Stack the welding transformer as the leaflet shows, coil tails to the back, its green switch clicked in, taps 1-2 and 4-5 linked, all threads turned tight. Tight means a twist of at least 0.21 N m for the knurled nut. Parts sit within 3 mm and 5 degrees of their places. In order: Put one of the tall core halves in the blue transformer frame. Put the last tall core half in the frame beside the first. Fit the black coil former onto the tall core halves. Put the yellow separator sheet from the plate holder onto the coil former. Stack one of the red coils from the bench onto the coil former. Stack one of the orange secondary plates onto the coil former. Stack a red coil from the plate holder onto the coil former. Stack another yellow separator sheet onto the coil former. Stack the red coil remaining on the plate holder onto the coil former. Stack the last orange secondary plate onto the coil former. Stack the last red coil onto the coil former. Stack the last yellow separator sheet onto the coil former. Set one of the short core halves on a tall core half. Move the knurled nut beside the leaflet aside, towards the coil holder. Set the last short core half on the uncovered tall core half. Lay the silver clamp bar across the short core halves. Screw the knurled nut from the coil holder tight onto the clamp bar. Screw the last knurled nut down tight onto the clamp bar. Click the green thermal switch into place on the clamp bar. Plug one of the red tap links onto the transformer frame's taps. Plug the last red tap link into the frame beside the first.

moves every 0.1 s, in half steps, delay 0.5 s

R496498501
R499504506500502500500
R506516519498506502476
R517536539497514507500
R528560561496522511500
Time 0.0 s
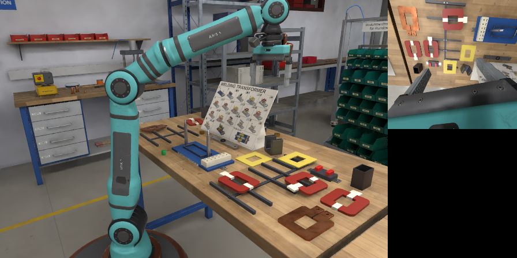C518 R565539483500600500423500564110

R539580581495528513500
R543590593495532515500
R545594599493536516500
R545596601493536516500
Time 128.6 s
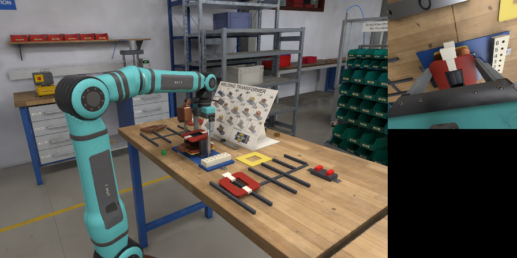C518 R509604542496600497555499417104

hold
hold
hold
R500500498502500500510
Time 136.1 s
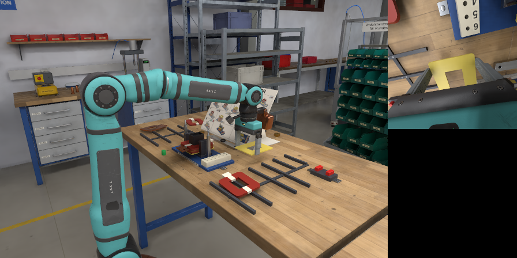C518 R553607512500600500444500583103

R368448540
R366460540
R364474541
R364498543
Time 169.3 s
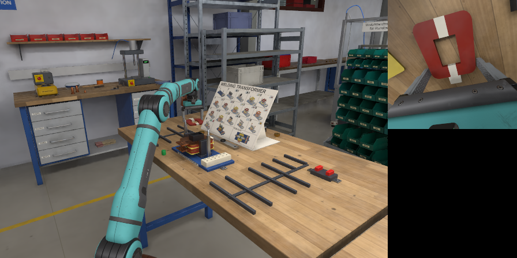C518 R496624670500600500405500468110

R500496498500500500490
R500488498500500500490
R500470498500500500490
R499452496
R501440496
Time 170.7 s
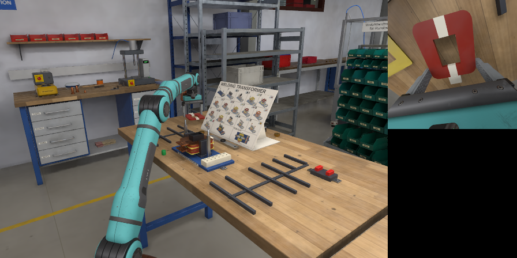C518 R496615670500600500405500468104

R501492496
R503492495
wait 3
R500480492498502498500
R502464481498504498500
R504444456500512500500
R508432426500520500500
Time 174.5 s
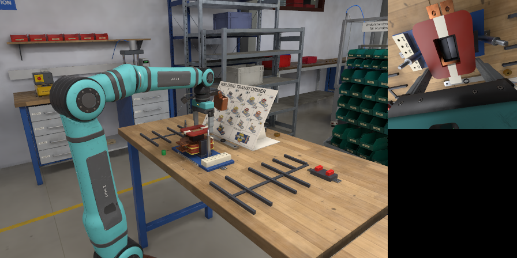C518 R509597541500600500445500584104

R498498498
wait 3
R500500500
R500504500
R498508500
R498508500
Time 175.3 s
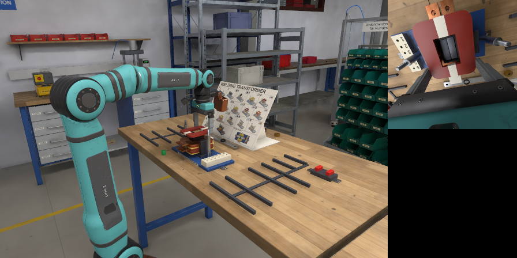C518 R509598541500600500445500584104

R498508498
R498506498
R498504498
hold
hold
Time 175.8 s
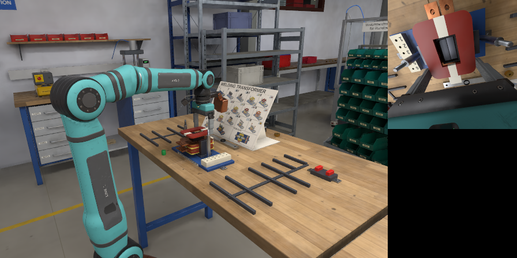C518 R509599542500600500445500584104

hold
hold
hold
hold
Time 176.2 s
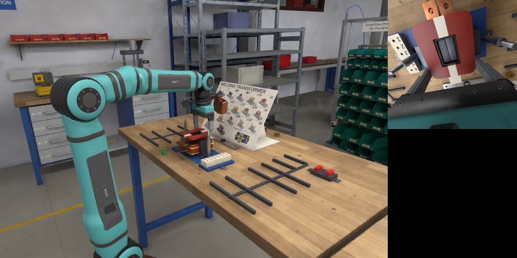C518 R509601542500600500445500584104

R498494498
hold
hold
R498506498
R500518498
R500524498
R500520498
R498510498
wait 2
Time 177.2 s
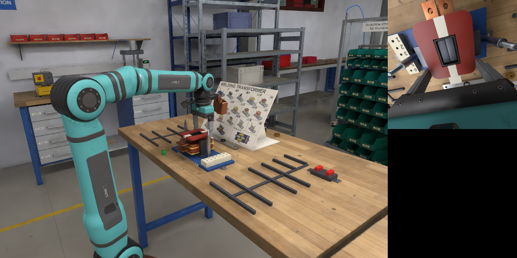C518 R509602542500600500445500584104

hold
R500498498500500500510
hold
hold
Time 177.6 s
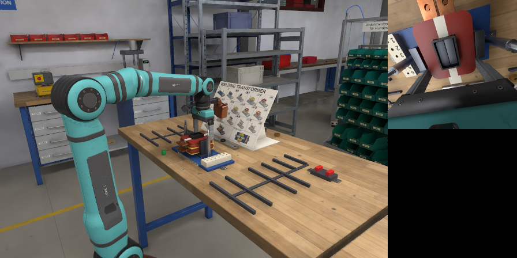C518 R509606542500600500445500584104

hold
R498496498
R498482498
R497460497
R500428492
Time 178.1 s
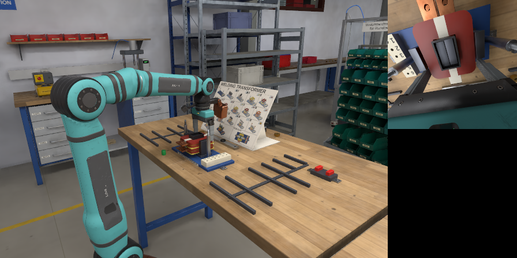C518 R509606542500600500445500584110

R502402483
R507390457
R509394430500502500500
R515412400
R516434382500504500500
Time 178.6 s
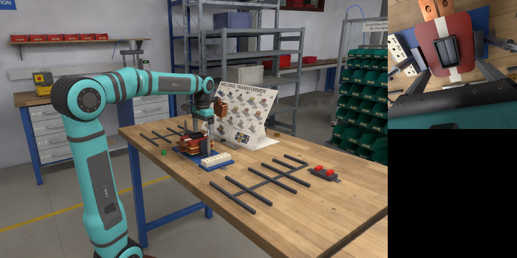C518 R509602542500600500445500584110

R520458370
R519480367498504500500
R519506373498504500500
R516530388
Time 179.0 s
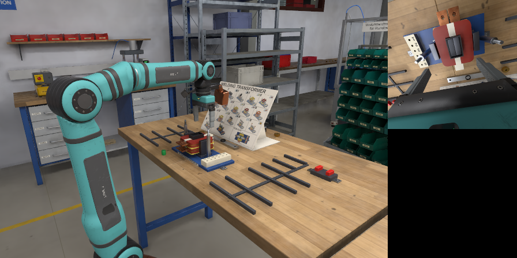C518 R511585534500600500446500584110

R511544422
R506546456
R502532483
hold
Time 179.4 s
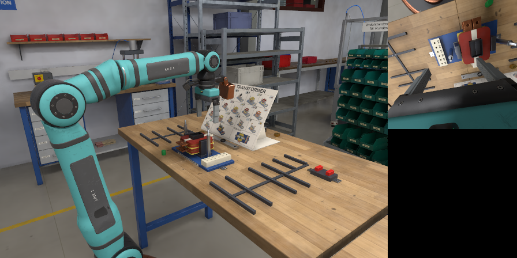C518 R514578513500600501447499585110

hold
R498500498
R498500498500502500500
hold
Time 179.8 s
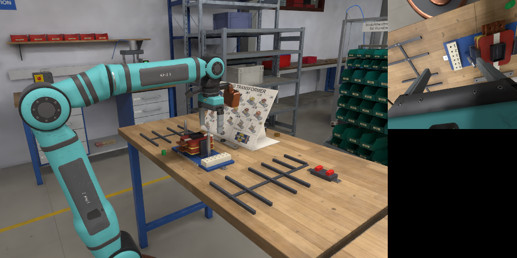C518 R516584500500600500448499586110

hold
hold
B500501500
B501506500
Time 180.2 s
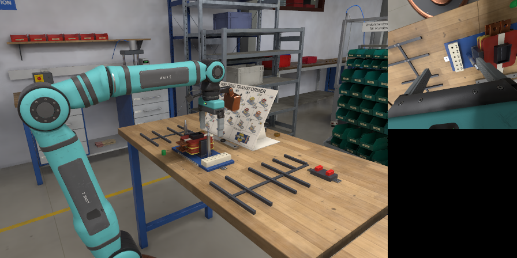C518 R516586500500600500448500586110

B503513500
B505520500
B507527500
B508533500
B510539500
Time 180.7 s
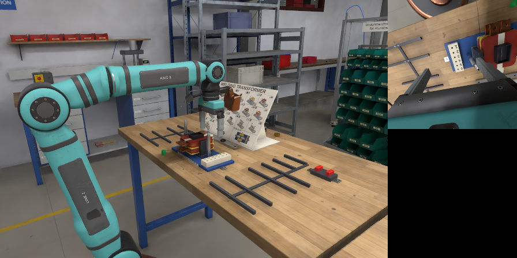C518 R516586500500600500449500586110

B511545499
B512551499
B513555500
B515559500
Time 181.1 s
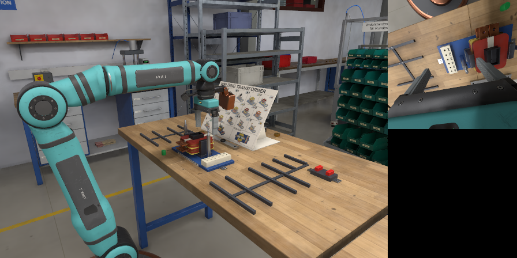C518 R509586509500600500449500586110

B516563500
B516567499
B517570499
B517571499
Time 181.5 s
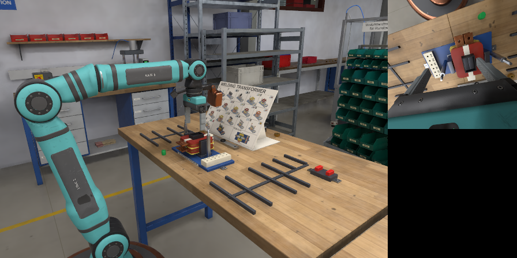C518 R496586526500600500449500586110

B518572500
B518573500
B518573500
B517573499
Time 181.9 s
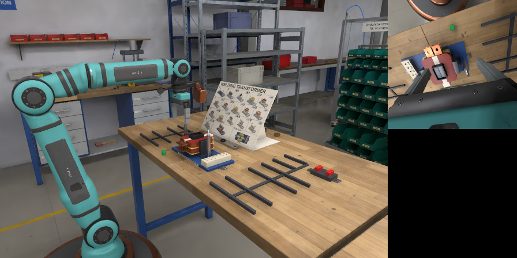C518 R480586549500600500449500586110

B517571499
B517569500
B516566500
R500498498 B515563500
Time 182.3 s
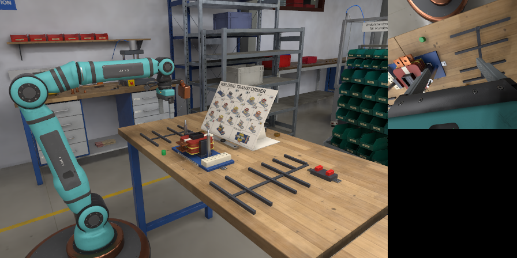C518 R461586574500600500449500586110

B514559499
B513554499
B512549500
B511544500
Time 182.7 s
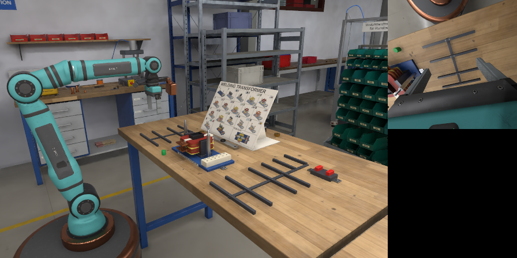C518 R443586598500600500449500586110

B510538500
B508532500
B506525500
B504518500
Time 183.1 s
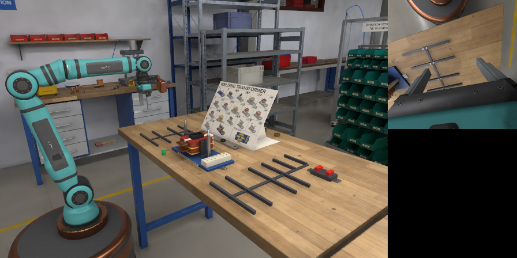C518 R429586617500600500449500586110

B503511500
B501505499
B501506494
B504512484
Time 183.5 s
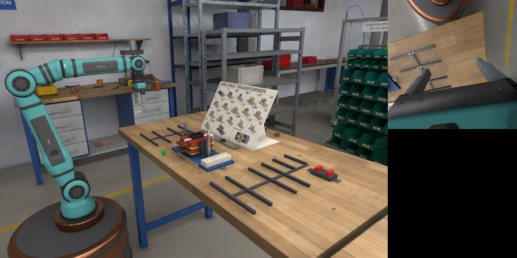C518 R420586629500600500449500586110

B507521473
B510529461
B513537451
B516544442
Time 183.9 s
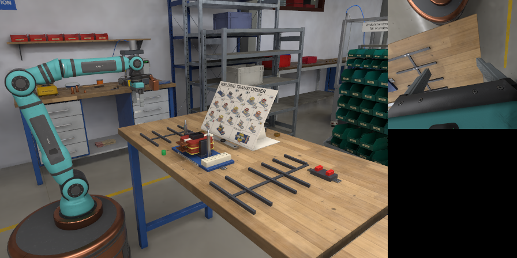C518 R419586631500600500450500587110

B518549434
B520554427
B522558423
B523560420
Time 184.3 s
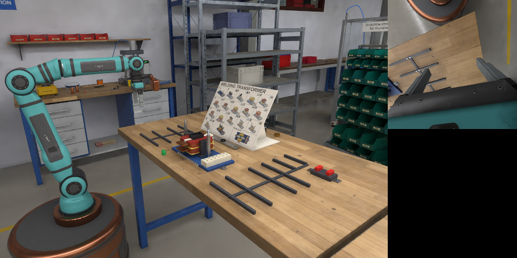C518 R419586631500600500460500591110

B523560419
B523560419
B523558422
B521555426
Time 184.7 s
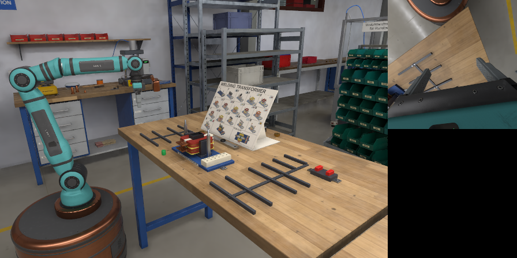C518 R419586630500600500479500598110

B519551432
B517546439
B514539447
B511532457
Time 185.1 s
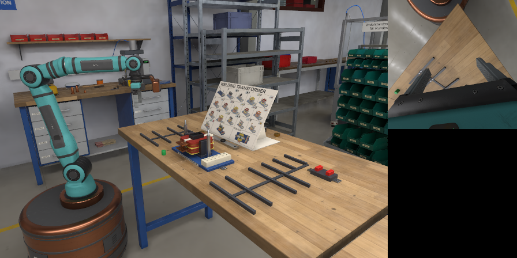C518 R419586630500600500503500600110

B508524469
B505515480
B503506491
B507499498
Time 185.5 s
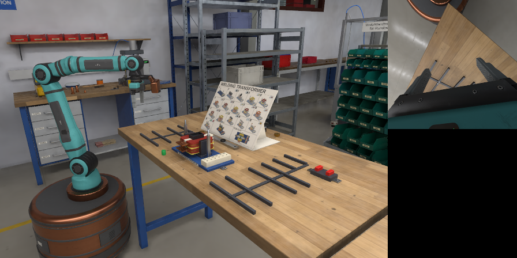C518 R419586630500600500521500598110

B515495501
B519494501
B512496500
hold
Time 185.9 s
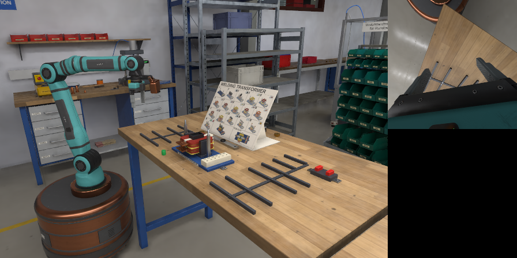C518 R419586629500600500527500596110

hold
hold
hold
hold
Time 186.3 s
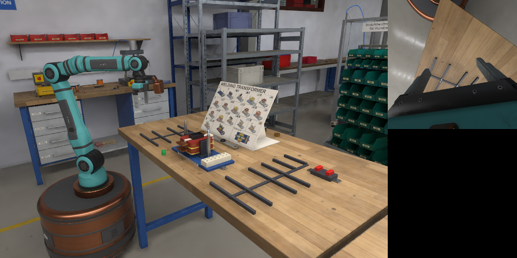C518 R426586628499600500527500596110

hold
R501480504
R509464512500498500500
R534458542500490500500
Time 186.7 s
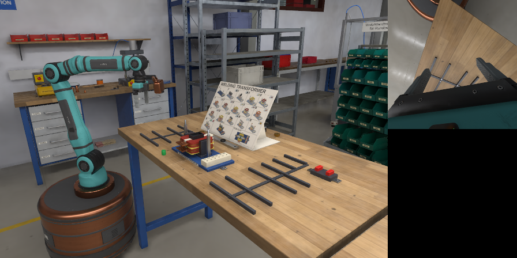C518 R425586628500600500527500596110

R563466572500484500500
R588484601500478500500
R599502613500476500500
R603516620502474500500
R605524620502474500500
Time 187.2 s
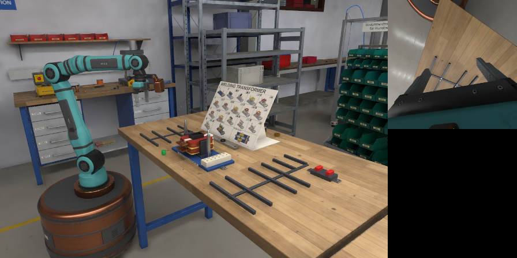C518 R426582629500600500526500596110

R608528617502474500500
R611530612502474500500
R619532602502474500500
R625534593502472500500
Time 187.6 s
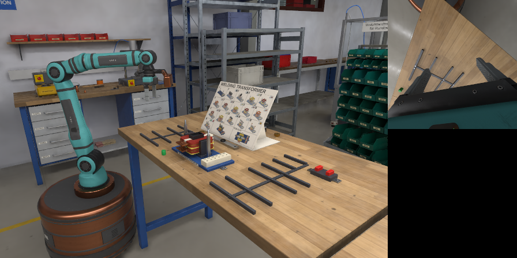C518 R441580645499600499514501599110

R634534578502472498500
R642534566502472498500
R648534549502472498500
R653534533502472500500
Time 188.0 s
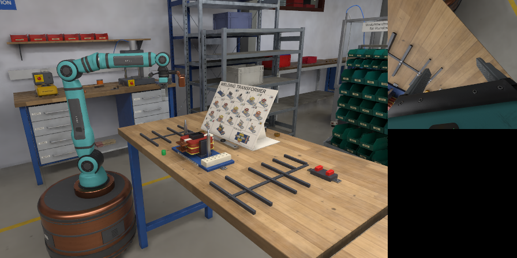C518 R459585664499600499499501600110

R655534516502472500500
R657534504502474500500
R656532494502474498500
R655534486500476498500
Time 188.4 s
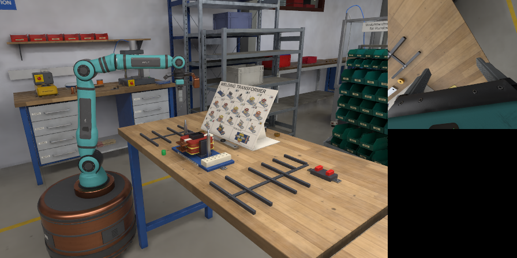C518 R482591678500600499482500598110

R654536482500474498500
R652542482500476500500
R644552482500476500500
R628558484500480500500
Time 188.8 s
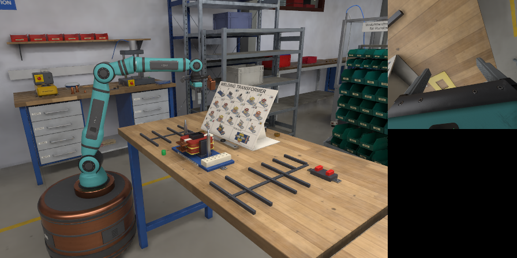C518 R509597681499600500466500594110

R592558488500486498500
R554548492500490498500
R522530497
hold
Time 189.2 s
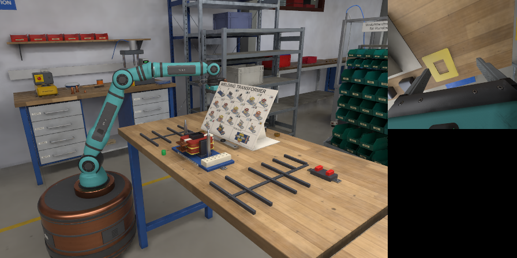C518 R535603679499600500453500588110

hold
hold
hold
R498510500
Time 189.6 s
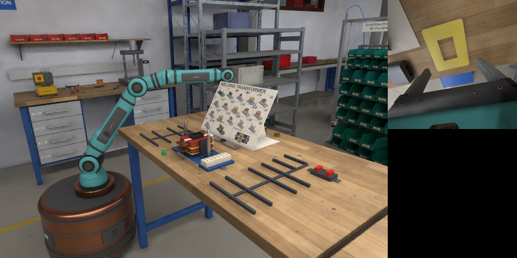C518 R551613677499600500445500584110

R498526500
R498540500
R498546500
R498538500
R498526498
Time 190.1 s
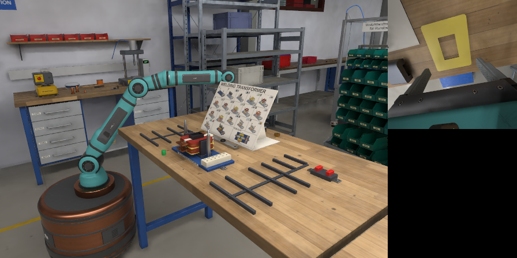C518 R551614677500600500445500583110

R498512498
hold
hold
R498498500502500500460
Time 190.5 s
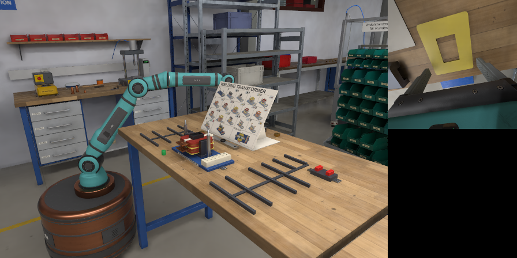C518 R551621677500600500445500583110

R498498500502500500460
R498498500500500500460
R498498500500500500490
R498494500500500498490
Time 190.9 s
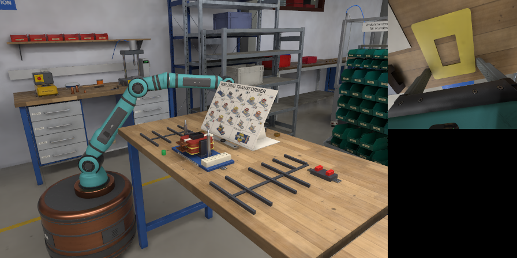C518 R551624677500600500445500583110

R498478498500500500490
R498460498
R500448498500500500500
R498448500
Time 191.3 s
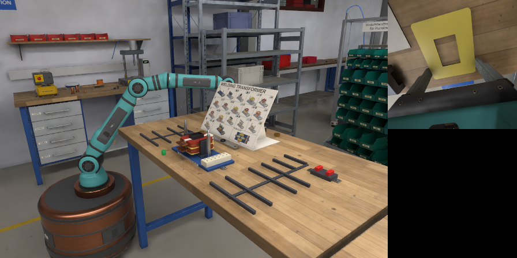C518 R551624677500600500445500583103

R498462500
hold
hold
hold
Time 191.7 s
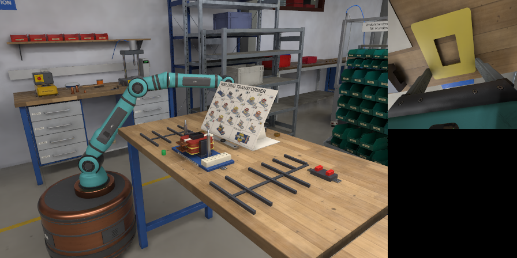C518 R551620677500600500445500583103

R494478499
R481458498
R448438495
R412430491
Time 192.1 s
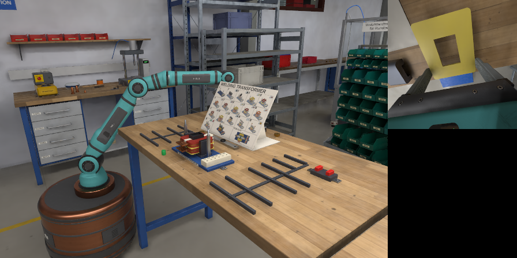C518 R551615677500600500445500583103

R380434488
R362446486
R353462486
R349472485
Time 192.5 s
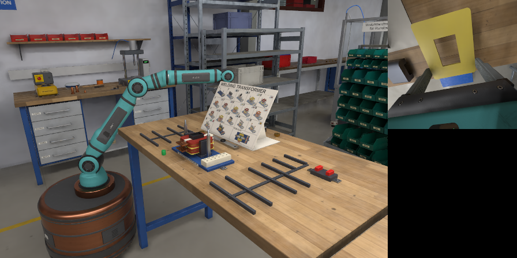C518 R549610677500600500445500583103

R350478478
R351480468
R358480452
R366478434
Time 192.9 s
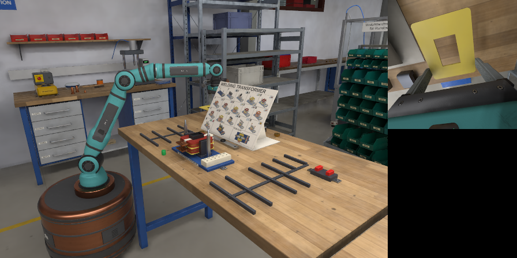C518 R527601674500600500445500583103

R378478413
R389478398
R404478384
R417480375
